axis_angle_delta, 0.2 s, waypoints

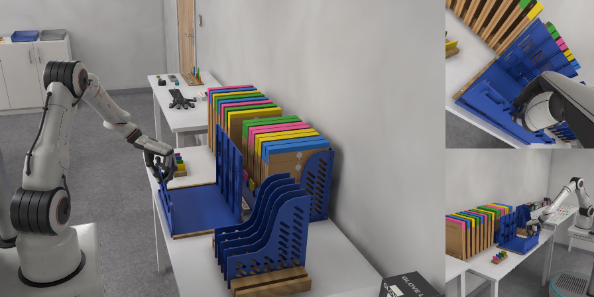R 435 473 142, 5 -21 -98, 100 -8 6, 0, tips 22 56 177, 35 75 178, 9 77 178, -15 61 79, -31 60 72. Base. Camera 229 -1006 958, 26 87 -42, 96 -29 0

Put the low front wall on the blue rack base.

position: 0.0 0.0 0.0; rotation: -0.63 -0.10 0.77 0.3; gripper: 0.0; thumb: 0.3 2.1 -0.7; index: -0.3 -1.0 -0.4; middle: -0.1 -1.2 -0.6; ring: 0.0 0.1 0.0; little: 0.1 0.0 0.0
base: 0.0 0.0 0.0
